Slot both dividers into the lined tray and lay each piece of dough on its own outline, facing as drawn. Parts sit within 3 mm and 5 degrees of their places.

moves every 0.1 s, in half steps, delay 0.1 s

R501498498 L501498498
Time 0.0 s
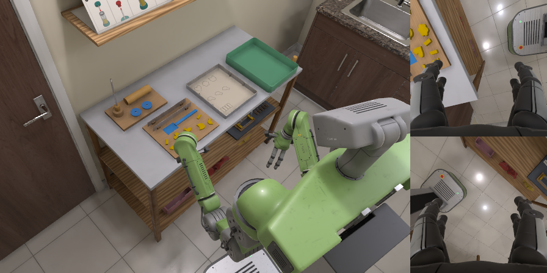C554 R597800445483599502511500599126t518426647i518574647m482574647r482426647e626761373 L503800422509598520536515408126t518574647i518426647m482426647r482574647e530768346

Rt500506500i500494500m500494500r500506500 L497490503503500503500
Rt500512500i500489500m500489500r500511500 L490478511507498505500
R501500498t500511500i500489500m500489500r500511500 L474458518512494508500
Rt500509499i500489499m500489499r500511499 L456438527517492512500
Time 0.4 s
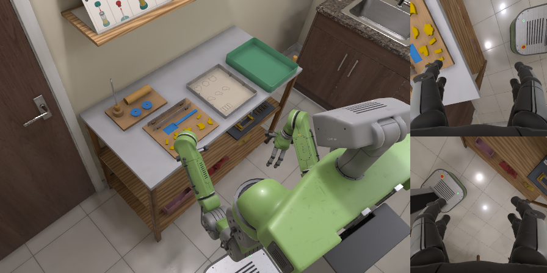C554 R598800445483599502511500599114t518435647i518565647m482565647r482435647e626761373 L501797424507597523536519409126t518574647i518426647m482426647r482574647e529767347

Rt500506500i500489500m500489500r500511500 L442424526520488516500
Rt500505500i500489500m500489500r500511500 L433424521519486517500
Rt500506500i500488500m500488500r500512500 L428426512519484517500
Rt500507500i500489500m500489500r500511500 L426428505518484515500
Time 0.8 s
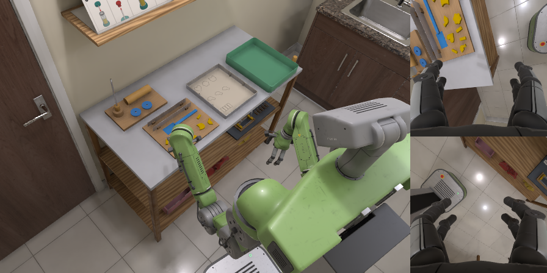C554 R597800445483599502511500599093t518443647i518552647m482552647r482448647e626761373 L488783430494593536541535416126t518574647i518426647m482426647r482574647e526765350

Rt500508500i500489500m500489500r500511500 L422432498516484514500
Rt500508500i500488500m500488500r500512500 L420436491514482514500
Rt500508500i500488500m500488500r500512500 L421438484514480515500
Rt500509500i500488500m500488500r500512500 L421438478512480515500
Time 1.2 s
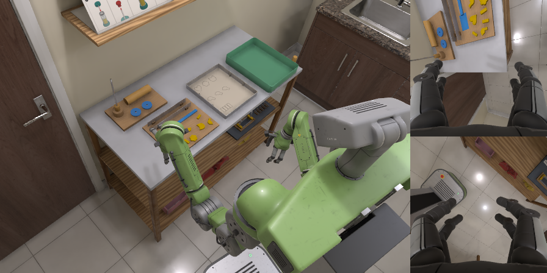C554 R597800445483599502511500599070t518453647i518539647m482539647r482461647e626761373 L471769430480587544547548426126t518574647i518426647m482426647r482574647e520762353

Rt500509500i500488500m500488500r500512500 L418440473510482514500
Rt500511500i500488500m500488500r500512500 L420442467511482512500
Rt500512500i500487500m500487500r500513500 L420444463511480512500
Rt500512500i500488500m500488500r500512500 L422446457509480512500
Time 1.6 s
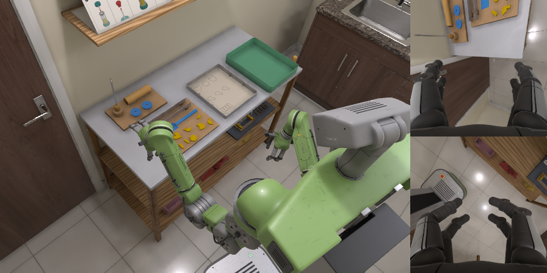C554 R597800445483599502511500599044t518465647i518525647m482525647r482475647e626761373 L454756424466581548551558437126t518574647i518426647m482426647r482574647e514759354

Rt500512500i500494500m500494500r500506500 L423448454508480513500
Rt500513500i500495500m500495500r500505500 L427450449508480513500
Rt500504500i500497499m500497499r500503499 L428450445506480513500
Rt500506498i500487496m500487496r500513496 L430450441506480513500
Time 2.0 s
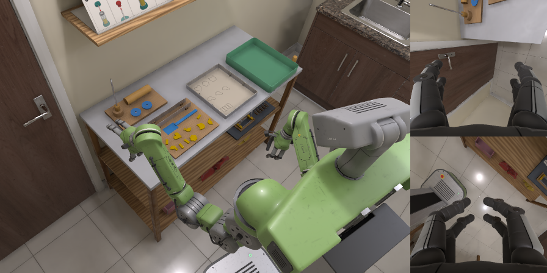C554 R597800445483599502511500599019t518480647i518516647m482516647r482484647e626761373 L437746415453575546554566448126t518574647i518426647m482426647r482574647e507756352

Rt500503500i500499500m500499500r500501500 L432452440506480513500
Rt500505499i500496499m500496499r500504499 L434452434505480510500
Rt500510497i500491496m500491496r500509496 L437454431505480510500
Rt500500501i500503501m500503501r500497501 L441454428504478512500
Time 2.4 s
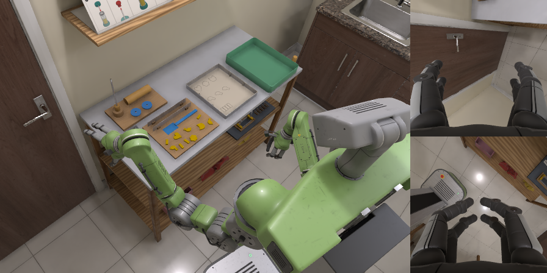C554 R597800445483599502511500599009t518485646i518510645m482510645r482490645e626761373 L422736402441569542555572458126t518574647i518426647m482426647r482574647e500753350

Rt500499501i500506502m500506502r500494502 L452462438503482510500
L465470454502488507500
L482484472501492504500
hold
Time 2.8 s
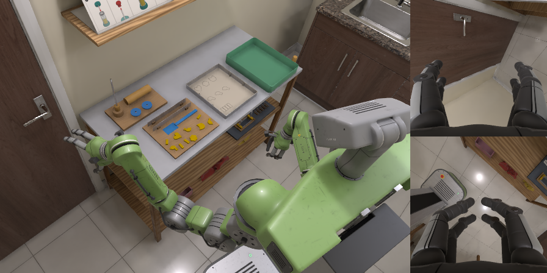C554 R597800445483599502511500599012t518486646i518513646m482513646r482487646e626761373 L412729391433565536555576466126t518574647i518426647m482426647r482574647e495750347

hold
hold
hold
hold
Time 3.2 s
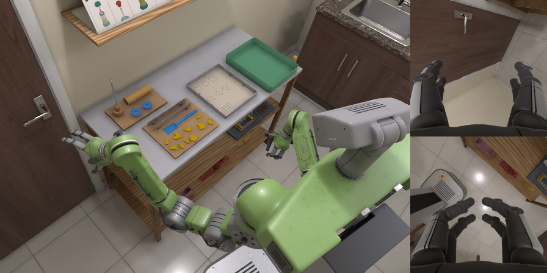C554 R597800445483599502511500599012t518486646i518514647m482514647r482486647e626761373 L412728390432565535555576467126t518574647i518426647m482426647r482574647e495750346

hold
R503498497 L505496498
hold
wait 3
R504500499501500498500
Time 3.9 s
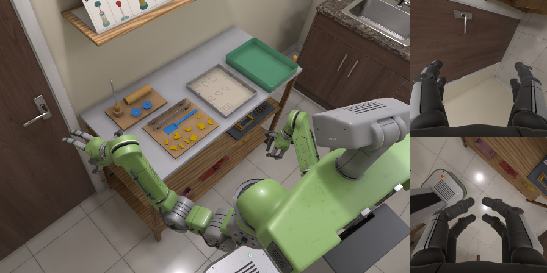C554 R598800445483599502511500599012t518486646i518514647m482514647r482486647e626761372 L412728390432565536555576467126t518574647i518426647m482426647r482574647e495750346

R509504503503498497500
R514510507505494491500
R521514514509492486500
R527518518510488482500
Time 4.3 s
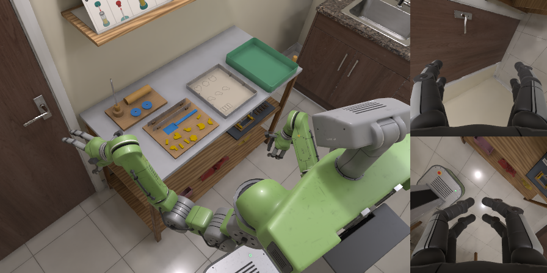C554 R599802446488599504508497600012t518486646i518514647m482514647r482486647e626761372 L412728390432565536555576467126t518574647i518426647m482426647r482574647e495750346

R536520523512486477500
R541520529516482472500e501500498
R545520535518478468500e501498496
R547518540519474464500e501500496
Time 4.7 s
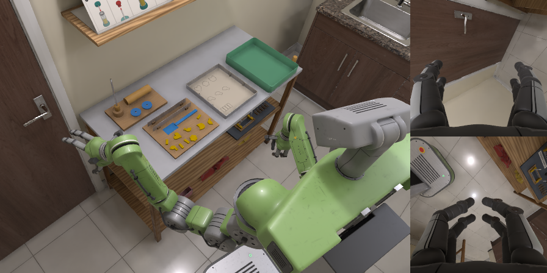C554 R607806452504599513495487599012t518486646i518514647m482514647r482486647e627762372 L412728390432565536555576467126t518574647i518426647m482426647r482574647e495750346

R550514545521468459500e501504496
R548506551525462454500e502504494
R545498558526458452500e504504495
R537492564525454447500e504504495
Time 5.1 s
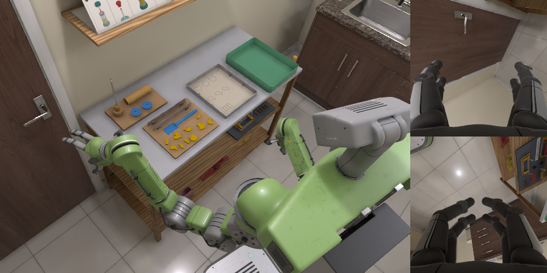C554 R618808463528591531467478592013t518486646i518514647m482514647r482486647e627762372 L412728390432565536555576467126t518574647i518426647m482426647r482574647e495750346

R525482566526450444500e503506497
R507474568526444439500e504506495
R490468571525438435500e504506495
R467464569526432433500e505504493
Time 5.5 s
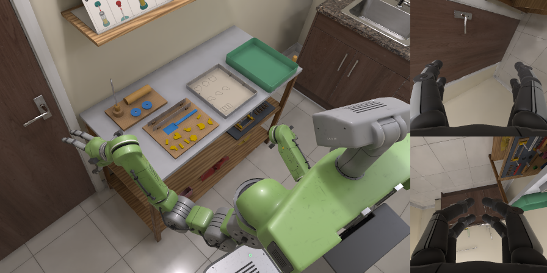C554 R622804478544568559428487569013t518486646i518514647m482514647r482486647e627763371 L412728390432565536555576467126t518574647i518426647m482426647r482574647e495750346

R440464561525426430500e506504494
R412468551523422430500e506506494
R387474538524416428500e506506494
R365482522524414428500e506504496
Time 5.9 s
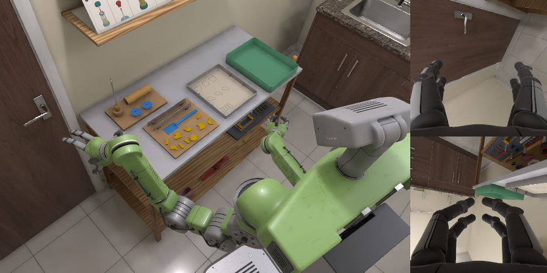C554 R607796491530536588405522523013t518486646i518514647m482514647r482486647e628764370 L412728390432565536555576467126t518574647i518426647m482426647r482574647e495750346

R346492503522412427500e503504499
R335498488524410428500e499504504
R333502475525410428500
R336502465527412431500
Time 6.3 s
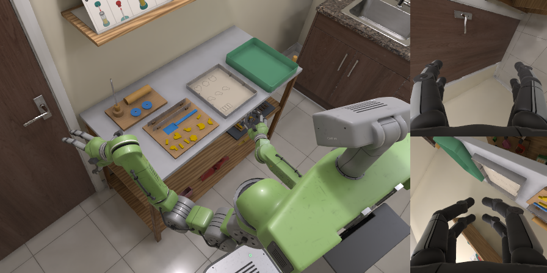C554 R574794492485517597430568477013t518486646i518514647m482514647r482486647e628765371 L412728390432565535555576467126t518574647i518426647m482426647r482574647e495750346

R345498458532414435500
R359488456537418439500
R374480455542422441500
R390472457549424447500e475494536 Le500502500
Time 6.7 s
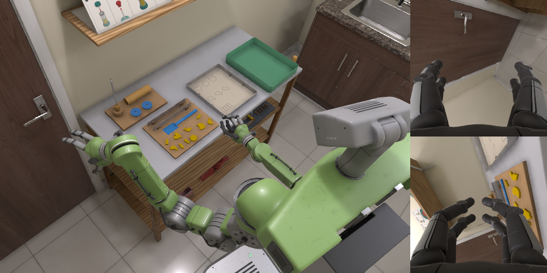C554 R541793484439514578486595472013t518486646i518514647m482514647r482486647e626765375 L412728390432565535555576467126t518574647i518426647m482426647r482574647e495750346

R407470456552426450500e473494539
R423470454557428454500e473490539 Le499502502
R438476453558432457500e475490540
R455480452558434461500e475486540 Le499502502
